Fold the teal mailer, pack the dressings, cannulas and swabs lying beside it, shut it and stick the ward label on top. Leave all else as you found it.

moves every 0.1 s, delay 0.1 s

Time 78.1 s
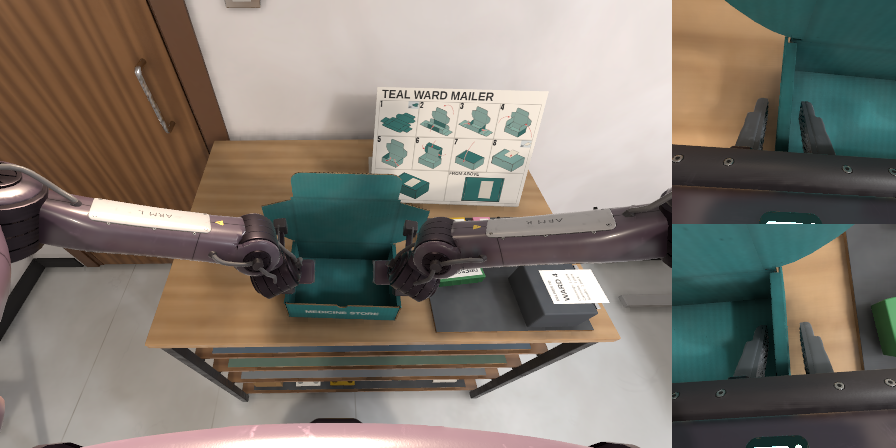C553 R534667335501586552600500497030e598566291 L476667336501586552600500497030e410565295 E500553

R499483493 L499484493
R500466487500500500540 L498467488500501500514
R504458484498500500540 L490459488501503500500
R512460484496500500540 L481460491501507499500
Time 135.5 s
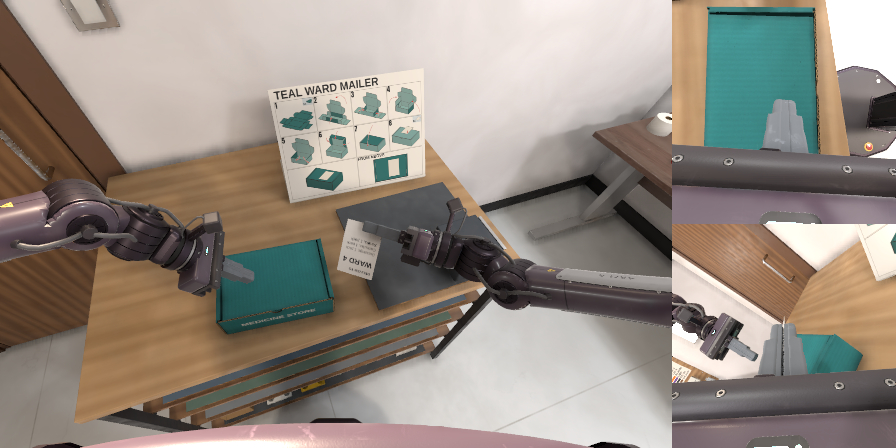C553 R511629339405501532522575563000e614576272 L459641316557582509513502401000e374551257 E500553

R439501485499478500500e459509535 L494502490500497500500
R440500485499478501500e453511532 L495502490500497500500
R441501485499478501500 L495503489500497500500
R446501486499480500500 L495502490500497500500
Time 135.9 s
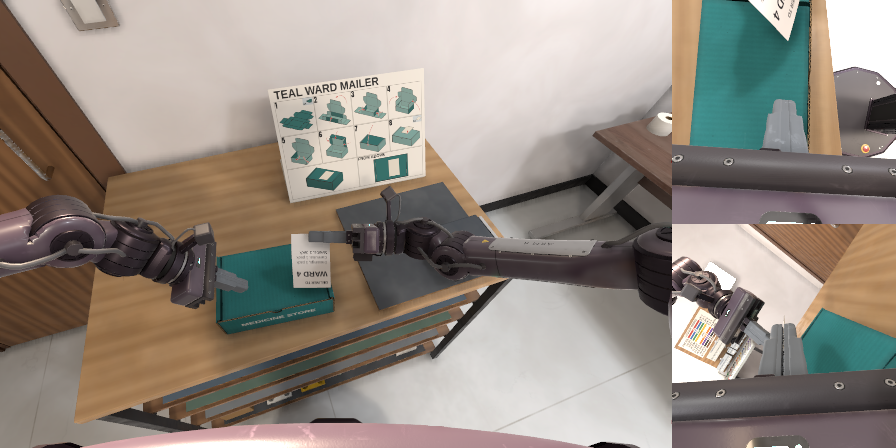C553 R484630333400500498499576565000e597580288 L456642312556582512518502402000e373552252 E500553

R468500491499488500500 L497501493
R491499496
hold
hold
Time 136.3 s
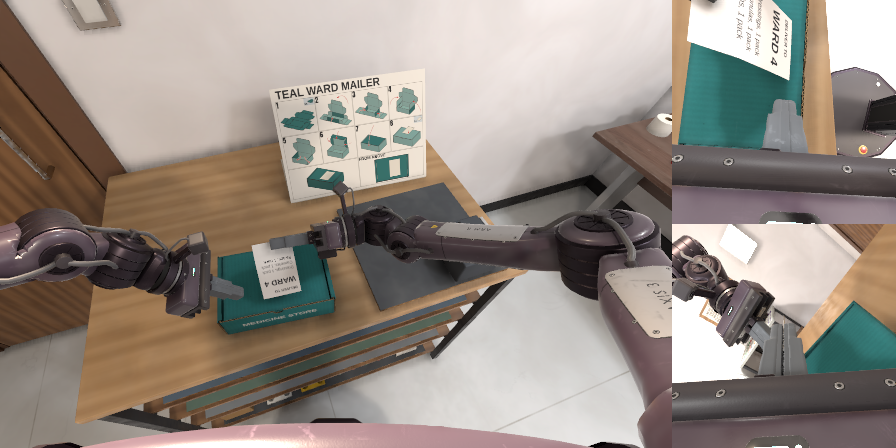C553 R469631329402500479486577563000e583583294 L455643309556582514521502402000e373553248 E500553

hold
hold
hold
R501499499
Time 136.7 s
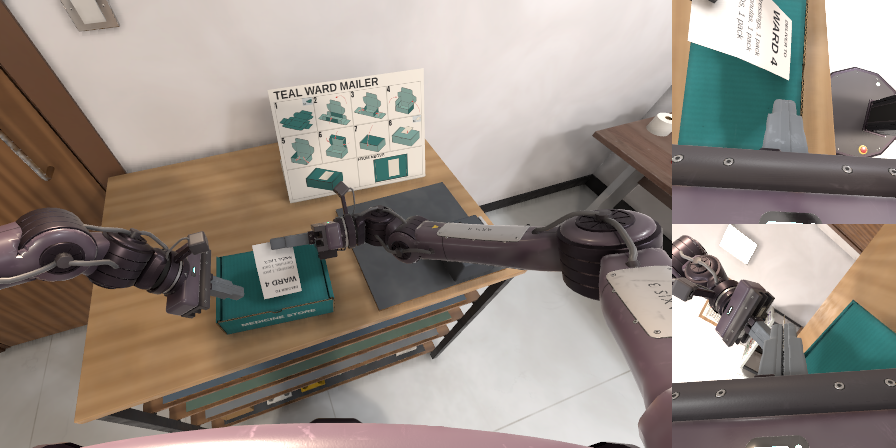C553 R469631330402500479486577563000e582583294 L455643309556582513521502402000e372553248 E500553

hold
hold
R502507499504500500500e498501500 L518503502e505503518
R503515499509499501500e490508500 L533507505
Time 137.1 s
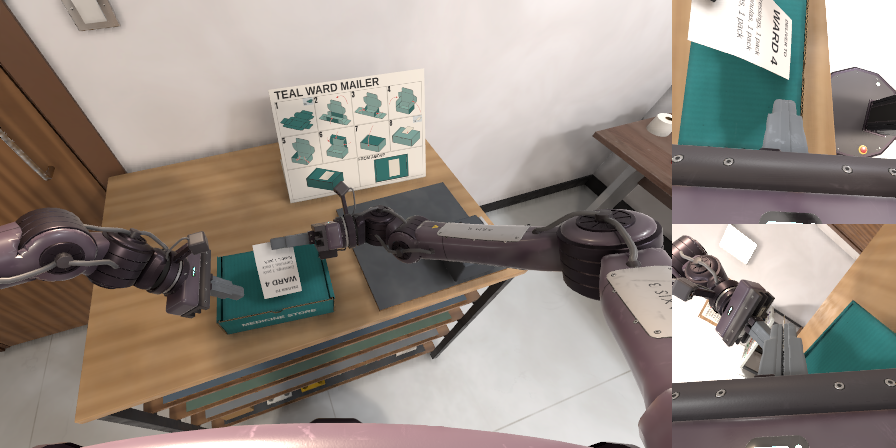C553 R469631330402500479487577563000e583583294 L455643309556582513521502402000e372553248 E500553

R503513498517499504500 L538510507
R502508497524500506500 L535510509501500500500
R501504496528500506500 L528512507
R501502495528500506500 L520512505
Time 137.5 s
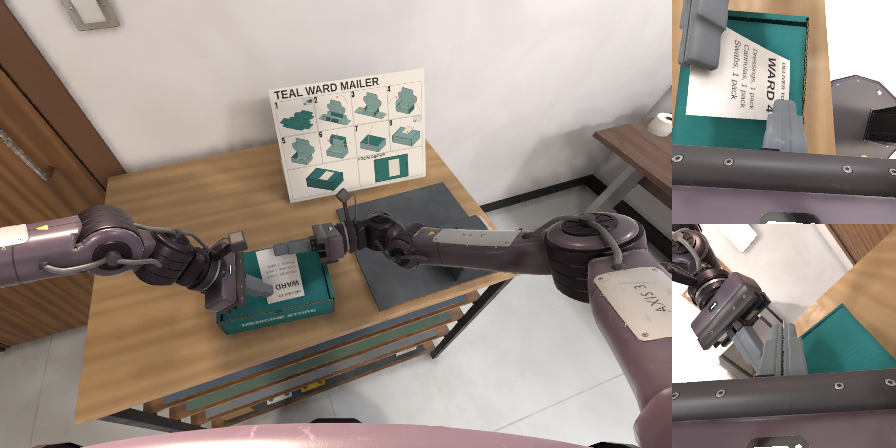C553 R470636329402500479483558580000e580585294 L470647313556582513521502402000e377555263 E500553

R501500496517500504500 L512512503
L507512502
L503511501
R501498499500500500516 L501509500
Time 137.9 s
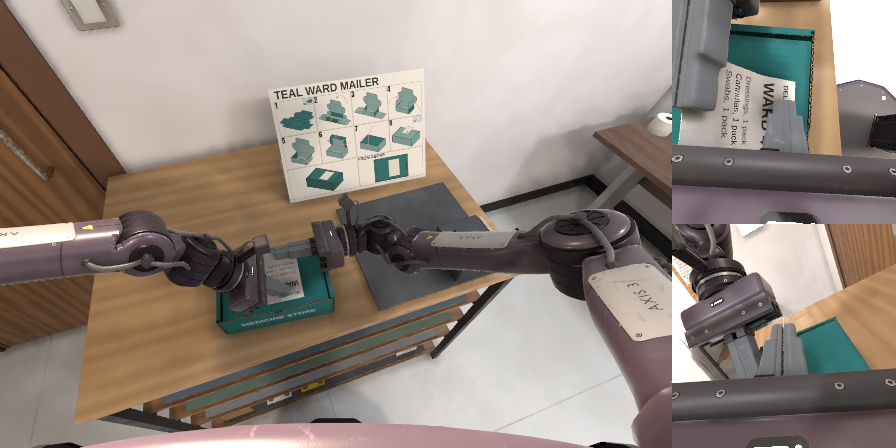C553 R470637328402500479480534592000e579584294 L476653315556582514521502402000e382558271 E500553

L500507498
L500507498
R500496502
hold
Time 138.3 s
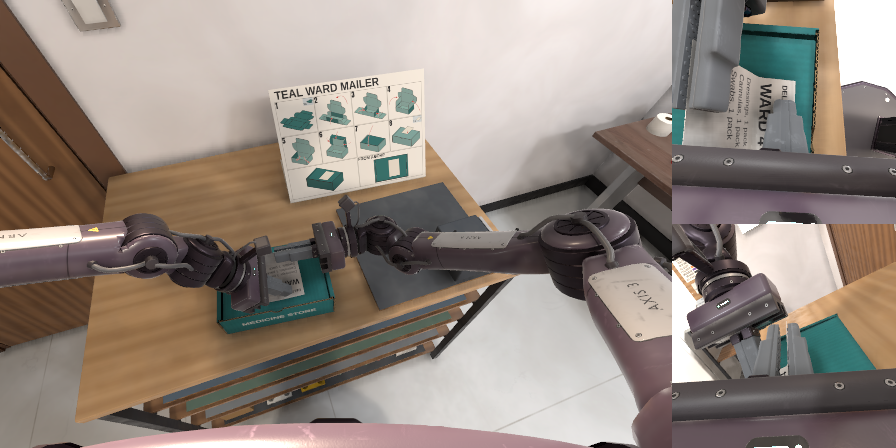C553 R470638328402501478480535592014e579584295 L476654316556581515521503402000e382558272 E500553

R501500498 L501500500500500500510
L501500500500500500505
hold
hold
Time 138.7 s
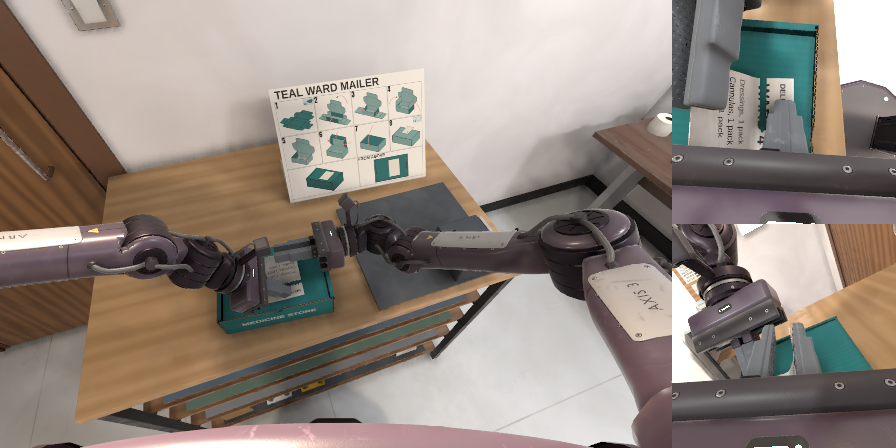C553 R470637328402501479480534592016e579584295 L476655316556581514521503402003e382559271 E500553

hold
L501500499
hold
R504499500
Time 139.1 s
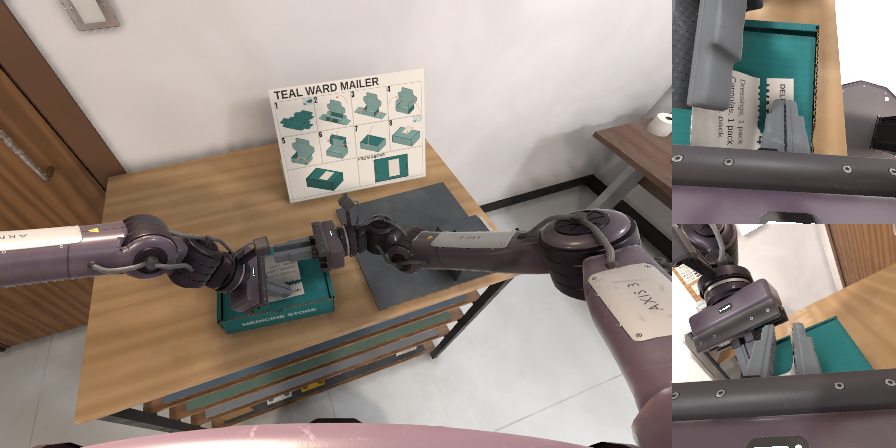C553 R470637328402501479480534592016e579584294 L476655316556581514521503402000e382559271 E500553

R515499503 L501502498500500501500
R526498507 L501503498
R531496509 L501503498499499501500
R532492508500500501514 L501502498
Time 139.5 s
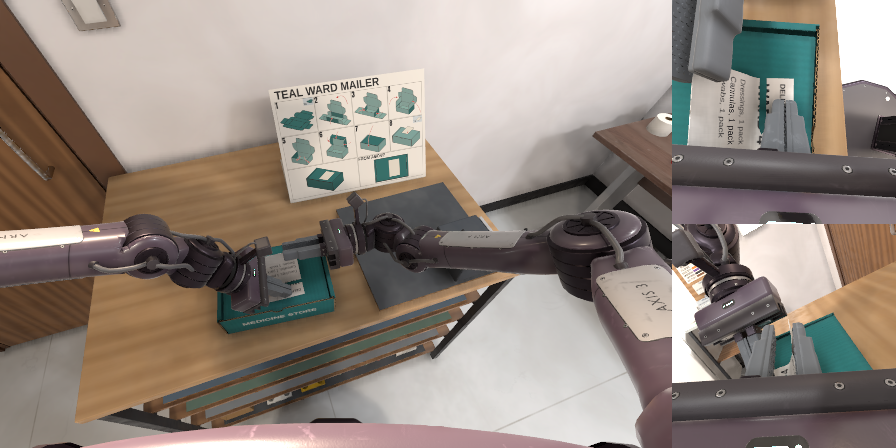C553 R476637330402501479480534592016e582584294 L476655316556582515521503402000e383559272 E500553

R537485505 L500498499
R541478503 L500494503
R544471502 L499494510
R541469501 L497497514
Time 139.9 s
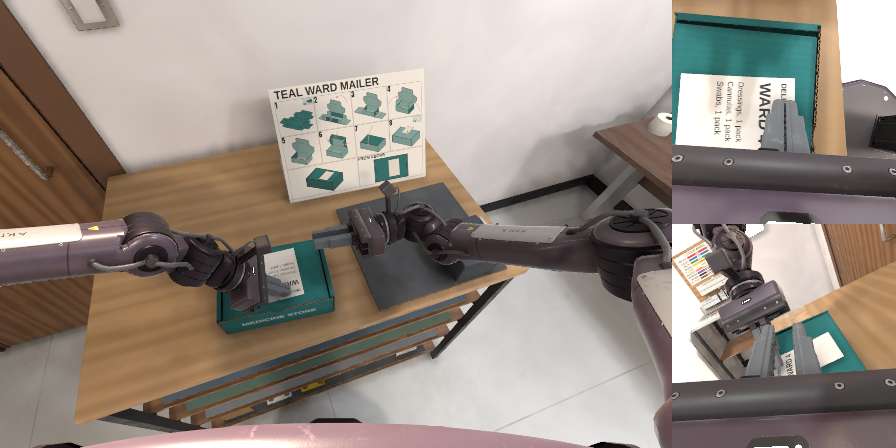C553 R491631333402500479480534592016e592579291 L475654316555582514522502402000e382558271 E500553

R524480500 L498504510
L499508504
R499500499500499500500 L499506500
L498503500
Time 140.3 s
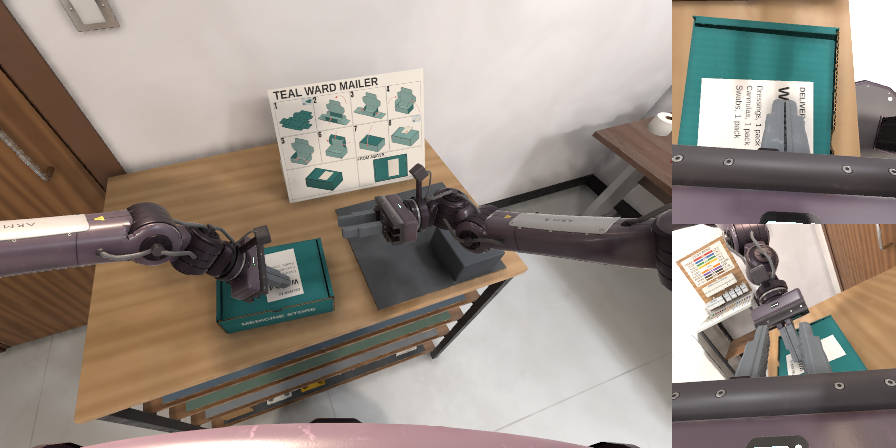C553 R502622334402500479480534592030e600572288 L474655321555582514522502402000e383558274 E500553

L498498501
L497494503
L497494510
L497498514
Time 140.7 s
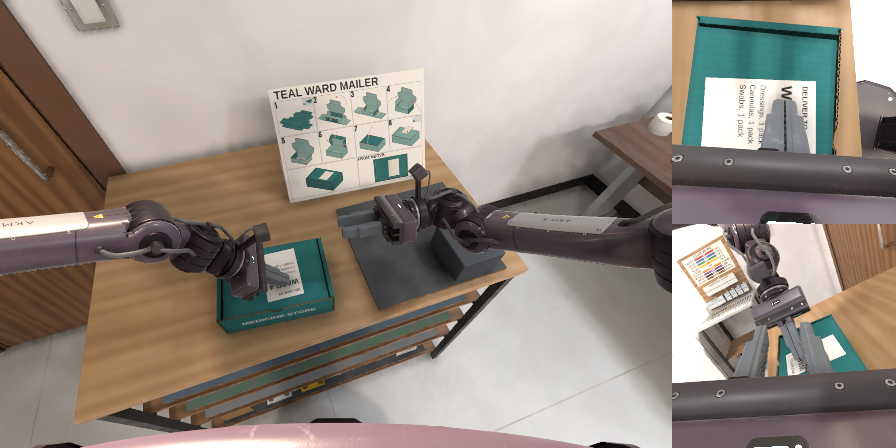C553 R502623334402500478480534592030e600573288 L474654322555582514522502402000e383558273 E500553

L498504510
R500499499 L499507503
L500505499
L500503499
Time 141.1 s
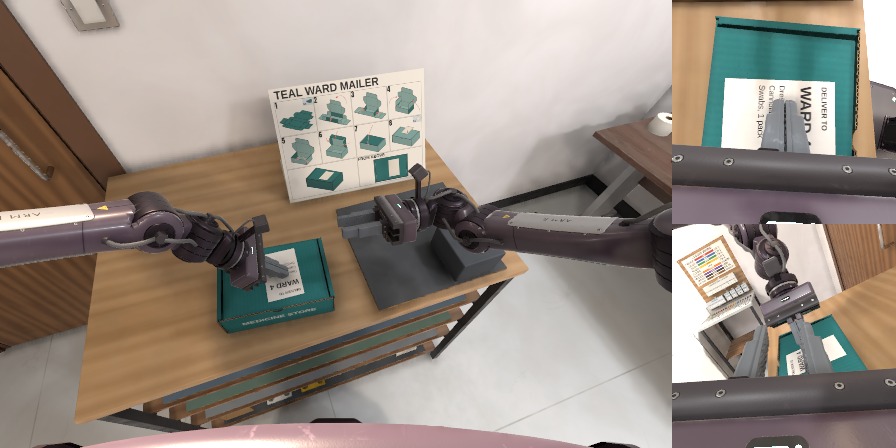C553 R502623334402500478480534592030e600572288 L473655327556582514522502402000e385558275 E500553

L500499500
L499495503
L498494510
L497497514
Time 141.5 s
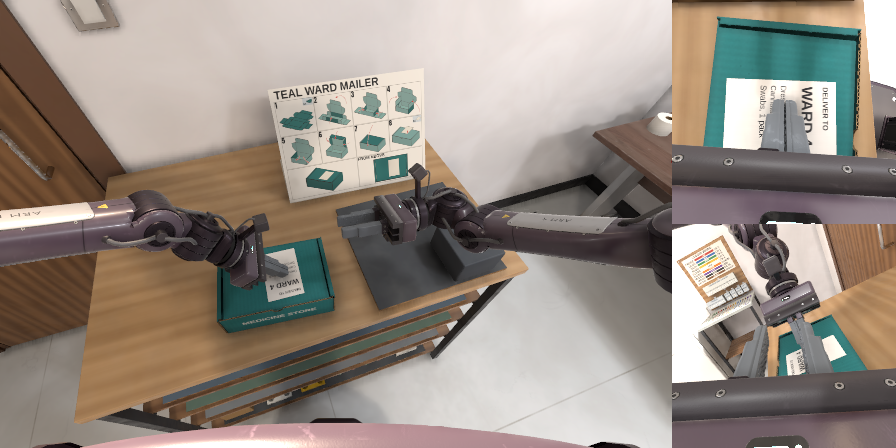C553 R502623334402500478480534592030e600573288 L473654328555582514522502402000e385558275 E500553

L498504509
L499508503
L499505500
L499503500
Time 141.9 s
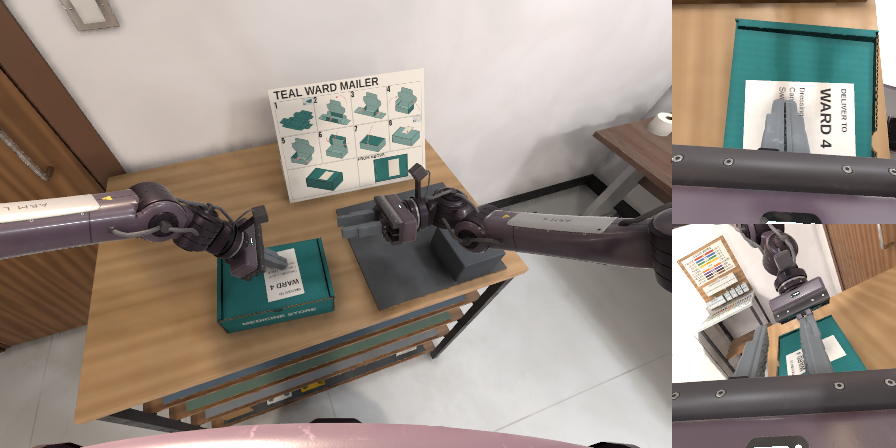C553 R502623334402500478480534592030e600572288 L472654332556582514521502402000e386558277 E500553

L499499501
L499495504
R500499499 L498494511
L497497514e508496510
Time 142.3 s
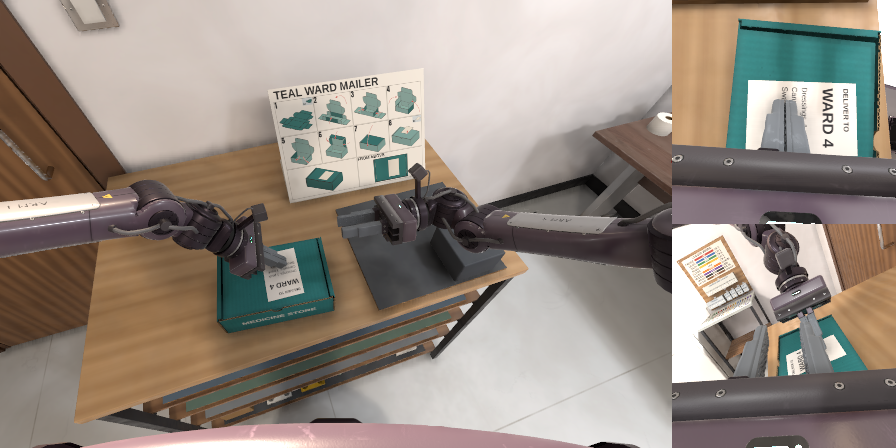C553 R502623334402500478480534592030e600573288 L472654333555582514522502402000e386558277 E500553

L498504509
L499507503
L500505500
hold
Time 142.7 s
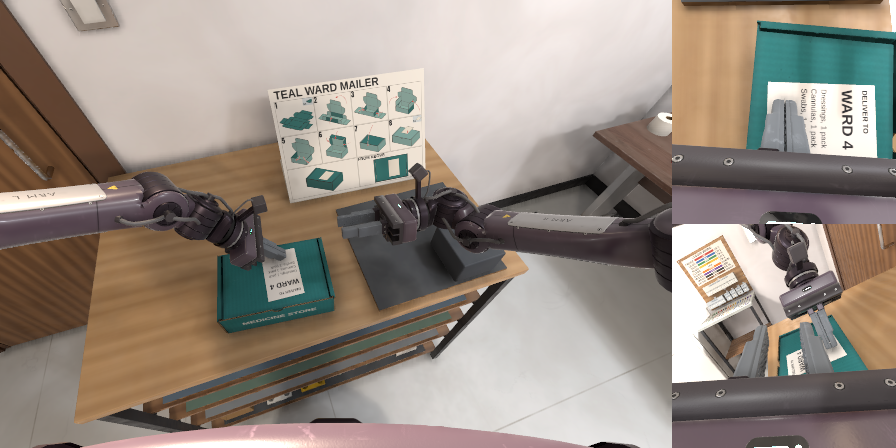C553 R502623334402500478480534592030e600572288 L471654338556582514521502402000e388557279 E500553

hold
hold
hold
L494491497500500501530
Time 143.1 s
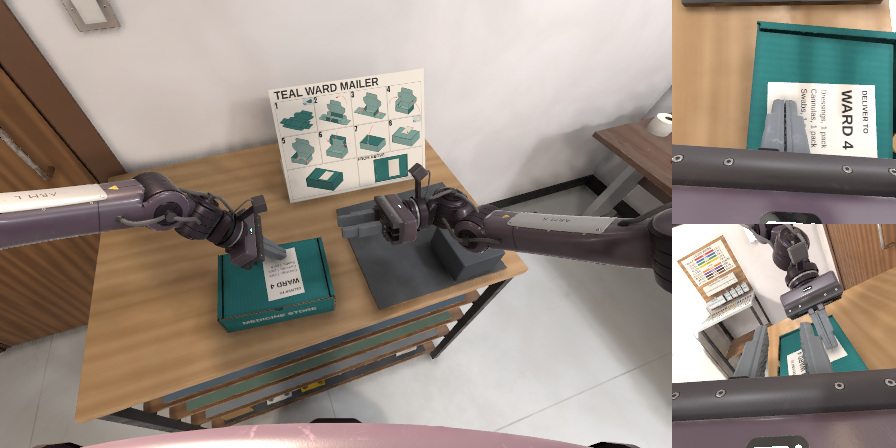C553 R502623334402500478480534592030e600573288 L471654338556582514521502402000e388558280 E500553

L487477494
L480465492
L472463488
L465465487
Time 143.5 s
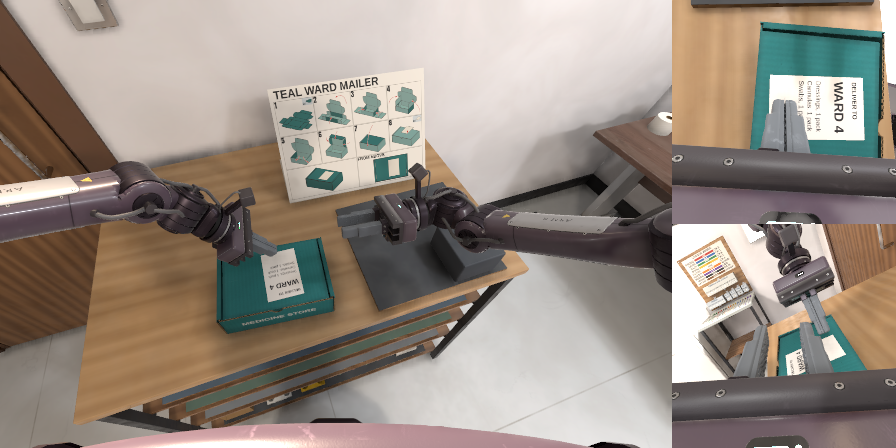C554 R502623334402500478480534592030e600572287 L465646336555582514522503402003e383553273 E500553

L460469488
L457472489
L460475490
L476485493
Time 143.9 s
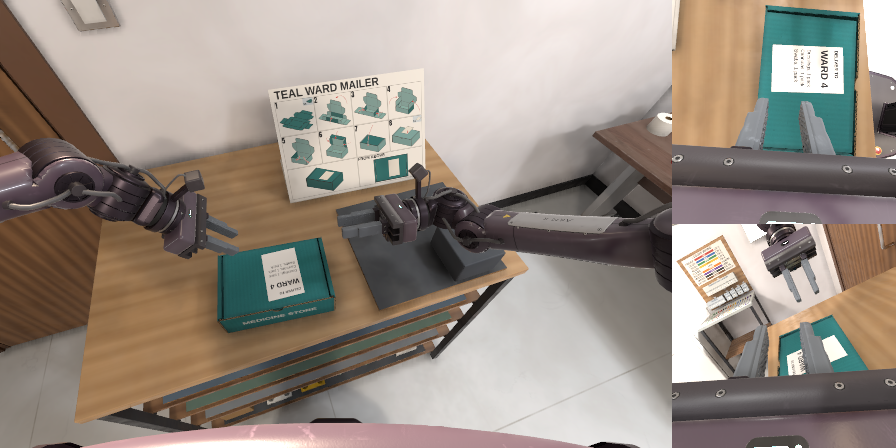C553 R502623334402500478480534592030e600572288 L448632331555582515522503402030e375550258 E500553

L493495497
L500499499
hold
hold
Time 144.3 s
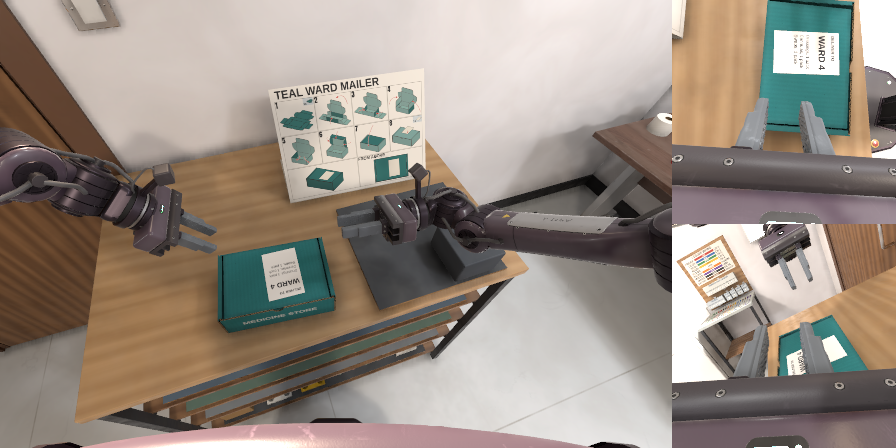C553 R502623334402500478480534592030e600572288 L442628330555582514521503402030e373550253 E500553

hold
L501499498
hold
hold
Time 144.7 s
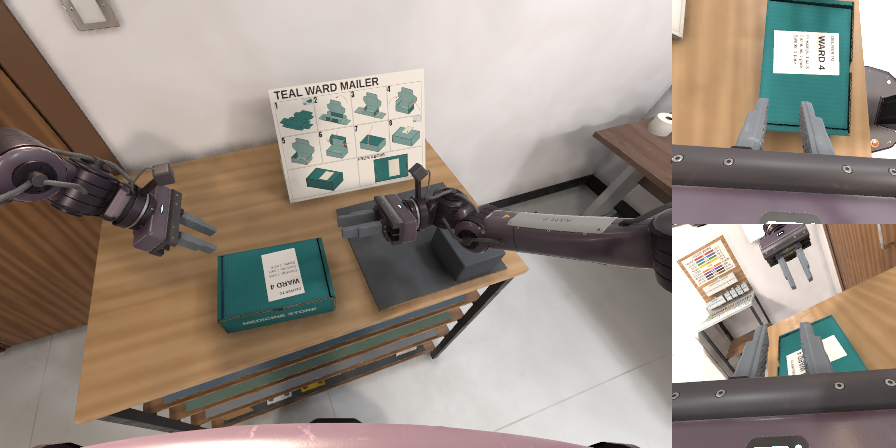C553 R502623334402500478480534592030e600572288 L442628330555582514521502402030e373550253 E500553

hold
hold
hold
hold
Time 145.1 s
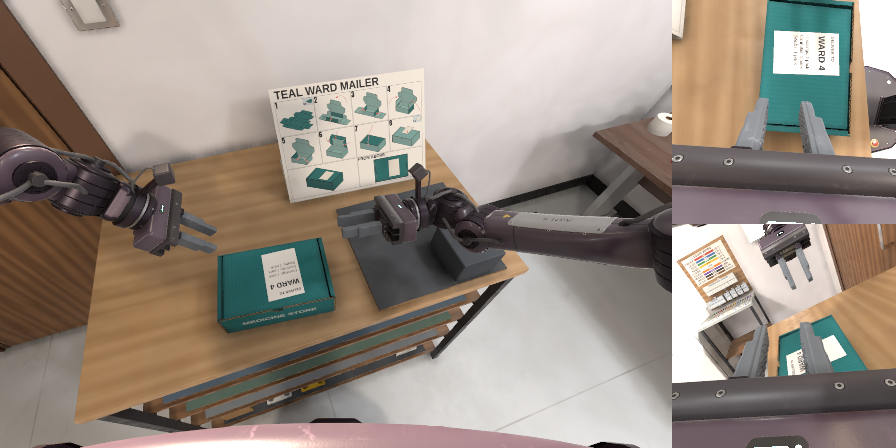C553 R502623334402500478480534592030e600572288 L442628330555582514521502402030e373550253 E500553

hold
hold
hold
hold
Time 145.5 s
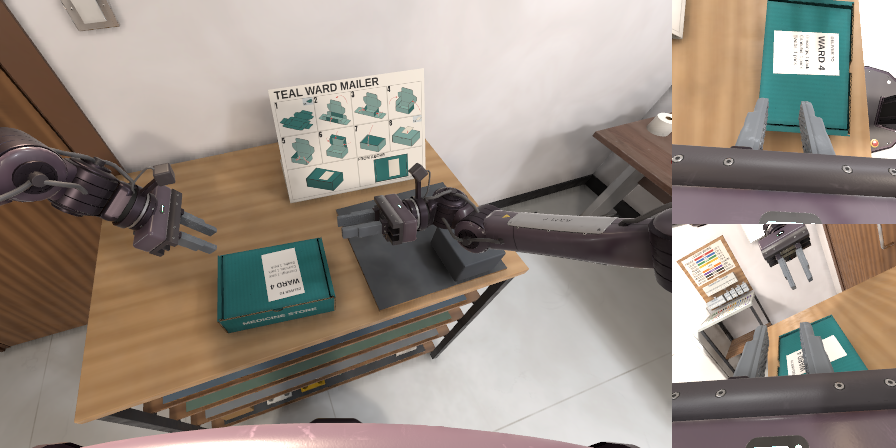C553 R502623334402500478480534592030e600572288 L442628330555582514521502402030e373550253 E500553

done
